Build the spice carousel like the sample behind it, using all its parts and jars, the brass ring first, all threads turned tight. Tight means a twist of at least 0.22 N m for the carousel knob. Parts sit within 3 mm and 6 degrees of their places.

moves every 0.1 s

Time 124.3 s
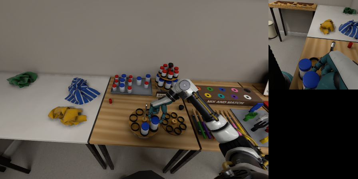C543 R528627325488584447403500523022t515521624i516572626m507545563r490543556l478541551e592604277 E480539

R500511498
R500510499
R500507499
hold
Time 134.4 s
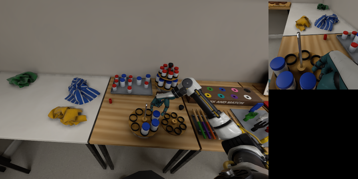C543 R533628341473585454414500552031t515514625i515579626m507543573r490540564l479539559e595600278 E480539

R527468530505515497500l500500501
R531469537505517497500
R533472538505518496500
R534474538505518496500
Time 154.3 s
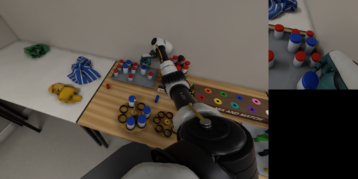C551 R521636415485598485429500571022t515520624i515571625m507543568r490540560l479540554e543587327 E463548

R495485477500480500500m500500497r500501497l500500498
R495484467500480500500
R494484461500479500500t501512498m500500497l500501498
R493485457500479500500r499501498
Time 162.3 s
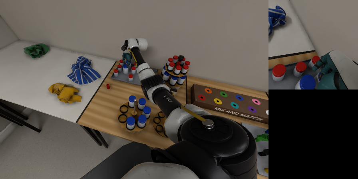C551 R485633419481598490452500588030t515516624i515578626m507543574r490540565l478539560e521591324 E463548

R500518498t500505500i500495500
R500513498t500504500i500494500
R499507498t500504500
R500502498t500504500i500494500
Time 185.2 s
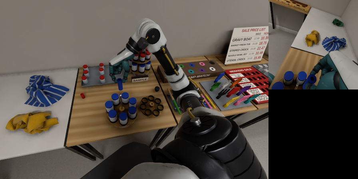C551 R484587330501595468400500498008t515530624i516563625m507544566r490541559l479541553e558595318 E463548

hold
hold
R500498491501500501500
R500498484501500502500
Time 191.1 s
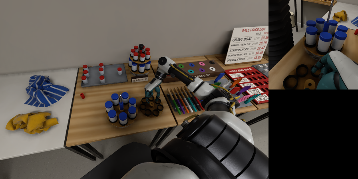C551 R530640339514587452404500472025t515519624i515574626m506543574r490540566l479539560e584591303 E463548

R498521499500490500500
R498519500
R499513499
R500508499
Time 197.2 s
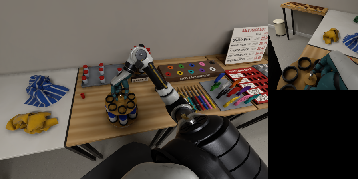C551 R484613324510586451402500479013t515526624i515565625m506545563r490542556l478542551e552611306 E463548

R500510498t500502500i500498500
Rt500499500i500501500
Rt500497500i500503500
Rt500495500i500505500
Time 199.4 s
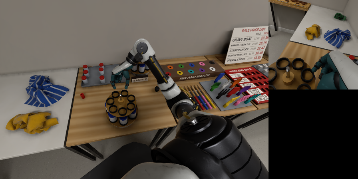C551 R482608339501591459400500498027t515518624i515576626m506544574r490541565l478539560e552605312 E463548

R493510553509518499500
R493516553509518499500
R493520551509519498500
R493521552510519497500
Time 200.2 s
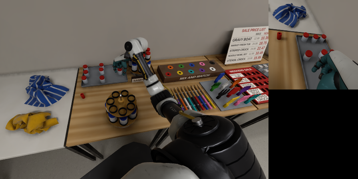C551 R478620380492598482410500544027t515517624i515576626m506544574r490541565l478539560e532606315 E463548

R494517553509519495500
R494519552508518494500
R493520551508518494500
R492519545507516494500
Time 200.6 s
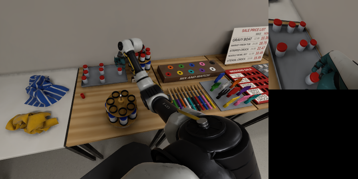C551 R476629404496600494425501567027t515517624i515576626m506544574r490541565l478539560e519600318 E463548

R491515534506512495500
R493509522504508497500
hold
hold
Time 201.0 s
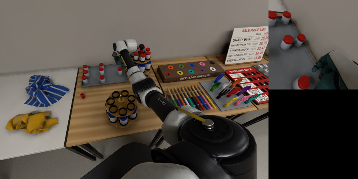C551 R474633414500600499434500575027t515517624i515576626m506544574r490541565l478539560e512593321 E463548

hold
hold
hold
R499507498
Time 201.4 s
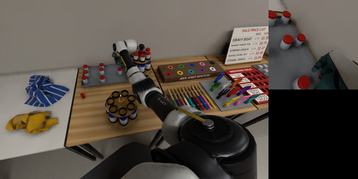C551 R474633414500600500434500575027t515517624i515576626m506544574r490541565l478539560e511594321 E463548

R499516499t500506500i500494500
R499521498
R499519498t500506500i500494500
R499513498t500505500i500494500
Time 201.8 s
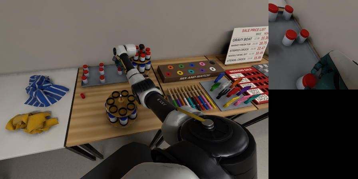C551 R473641414500600500434500575018t515524625i515570626m506544574r490541565l478539560e511594320 E463548

R500507498t500504500i500494500
R500502498t500501499i500497499
R500501498t501506498i501494498m500500499l501501499
Rt501510497i501490497m500500497r500500497l501500497
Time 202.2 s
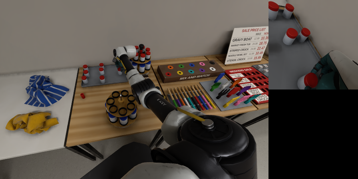C551 R473642415500600500434500575016t515524624i515568625m506544573r490541565l479539559e511594320 E463548

Rt501512498i501488497l501500497
R500499498m500500497r500500497l501500497
R500497497500499499500m500500497r500500497l501500497
R501493494500493499500m500500497
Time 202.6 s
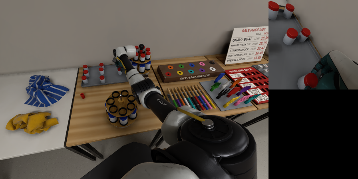C551 R473642414500600500434500575016t515525624i515568625m507544570r490541562l479539556e511594320 E463548

R502488489500486500500m500500497r500500497l500500498
R504481479500481501500
R506477469500478500500m500500497r500501497l500501498
R508474459500478500500
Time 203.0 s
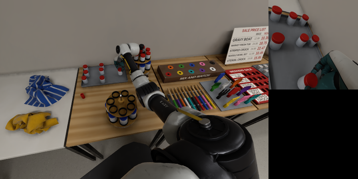C551 R475636406501600500417500556016t515525624i515568625m507544566r490541558l479540553e516598319 E463548

R509472453500478500500m500500497
R511471450500478500500m500501498r499501498l500501499
R512470450500478500500
R513468450499478500500
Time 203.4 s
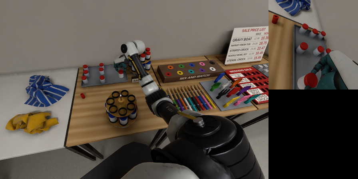C551 R478628391501600501406500534016t515525624i515568625m507545563r490542556l479541551e528606314 E463548

R514466450499478500500
R516465450499478500500r500501500l500501499
R518464449499478500500
R519464449498478500500
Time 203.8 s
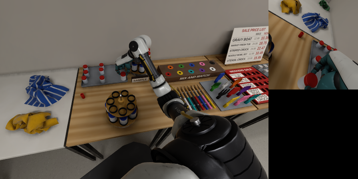C551 R484616372500600502400500507016t515525624i515568625m507545563r490543556l478542551e542607313 E463548

R519464448498478500500
R519467447499478500500
R518471445499478500500
R516477442499478500500
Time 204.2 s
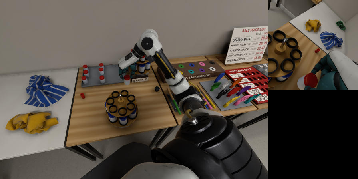C551 R491603350500600502403501475016t515525624i515568625m507545563r490543556l478542551e561599314 E463548

R514482441498478500500
R511489442499478500500
R508495445499478500500
R505501451499479500500
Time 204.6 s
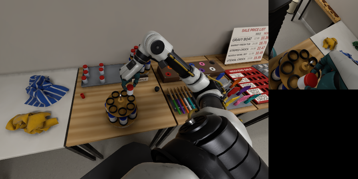C551 R495600330500600502414501448016t515525624i515568625m507545563r490543556l478542551e577587312 E463548

R503505457498479500500
R501508465499480500500
R500508473499483500500
R499505484500489500500
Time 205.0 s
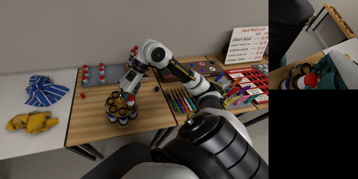C551 R496603318500600501428501431016t515525624i515568625m507545563r490543556l478542551e577588311 E463548

hold
R499499498
hold
hold
R499501498
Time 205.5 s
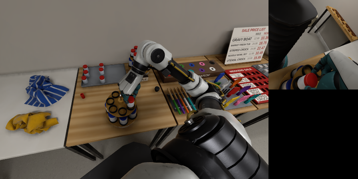C551 R496604317500600501431501428016t515525624i515568625m507545563r490543556l478542551e577590311 E463548

R499504497
R499508497
R499511499t500512497
R500510500
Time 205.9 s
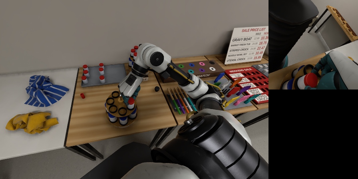C551 R497606316500600501431501428016t515525624i515568625m507545563r490543556l478542551e577591309 E463548

R500507501
R500503500
R499501500t500509498i501491498
Rt500503500i500497500
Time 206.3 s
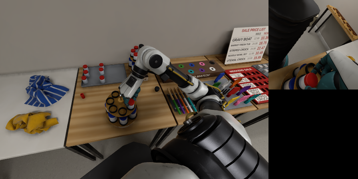C551 R497609317500600501431500428016t514525624i515568625m507545563r490543556l478542551e578592308 E463548

Rt500499500i500501500
Rt500497500i500503500
Rt500495500i500505500
Ri500505500m500499505r500499502l500498504
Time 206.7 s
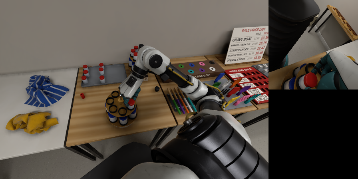C551 R497609317500600501431501428021t514521624i514571625m507545563r490543556l478542551e578592308 E463548

Rt501498500m500500506r500498506l500499503
Rm500500506r500499504l501498505
R499496499m500500506l501499503
R498486502500503500500r500500502
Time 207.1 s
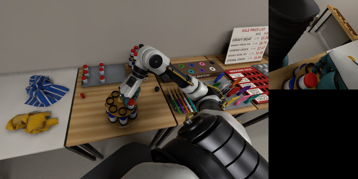C551 R497609317500600501431500428025t515520624i514575625m507544571r490541561l478539556e578592308 E463548

R498474507500506500500t500498500i500502500m500500503l500500502
R497468519500509500500r500500502
R495470530500511500500r500500502l500500502
R491481543499513500500r500500502
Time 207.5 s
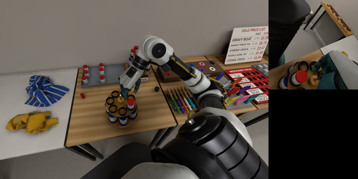C551 R496599323500600501424500435027t515518624i514576625m507544574r490541563l478539558e576587313 E463548

R488493551500515500500r500500502l501500502
R482506553500518500500
R478514551501519500500r500499501
R473522546500520500500r500499501
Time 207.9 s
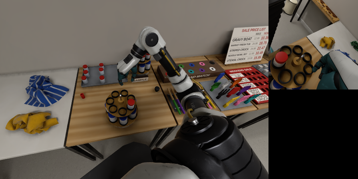C551 R491600342500600500412499453027t515518624i514577625m507544574r490541566l479539560e560597315 E463548

R471527543501520499500
R468530539501519499500
R466531537501517499500
R465529537502514500500
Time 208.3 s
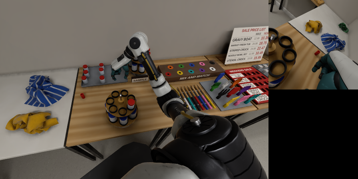C551 R479611358500600499403500476027t515518624i514577625m507544574r490540566l479539560e539607313 E463548

R464528537502512500500
R463526538502510500500
R462524537501509500500
R460522538502508499500
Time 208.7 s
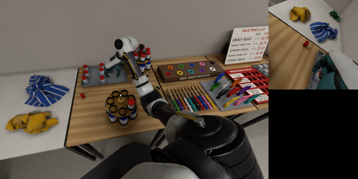C551 R466621373500600499401499489027t515518624i514577625m507544574r490540566l479539560e519606313 E463548

R459521537502508499500
R459520534502508500500
R460518530502508500500
R465516522502508500500
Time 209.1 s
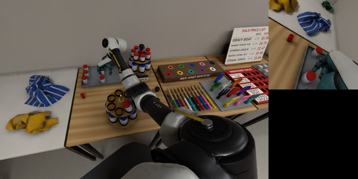C551 R451629386500600499400500500027t515518624i514577625m507544574r490540566l479539560e504595317 E463548

R470513513502507500500
R482509505502505500500
R492503501
R499500499501501500500
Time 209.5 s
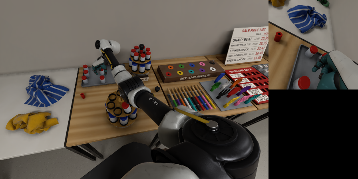C551 R443633390500600500400500506027t515518624i514577625m507544574r490540566l479539560e497589318 E463548

R500499499
hold
hold
R500507499
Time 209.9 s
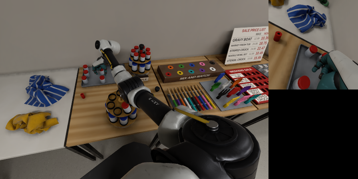C551 R443633390500600500400500507027t515518624i514577625m507544574r490540566l479539560e497589318 E463548

R500515499t500505500i500494500
R500520498
R499518498t500505500i500494500
R500513498t500504500i500494500
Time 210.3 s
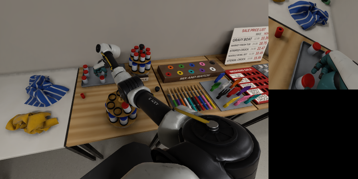C551 R443640390500600500400500507020t515522624i515571626m507544574r490540566l479539560e497588318 E463548

R500507499t500504500i500494500
R500502499t500499500i500497500
Rt500504499i501495499r500500499
Rt501509498i502491498m500500498r500500497l500500498
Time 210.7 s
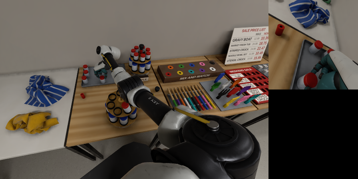C551 R443643390500600500400500507018t515523624i515568626m507544574r490540566l479539560e496588318 E463548

Rt501513497i502489497m500500497
R501498498m500500497r500500497l501500497
R501495498i501488497m500500497r500500497
R504483498500498500500m500500497r500500497l501501498
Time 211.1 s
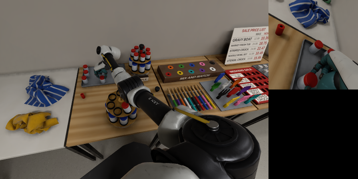C551 R443643390500600500400500507016t515524624i515567625m507544570r490540562l479539557e497588318 E463548

R509468498500495500500m500500497r500500497l500500498
R520456494500493500500
R531454487500493500500m500500497r500501497l500500498
R538459477500495500500
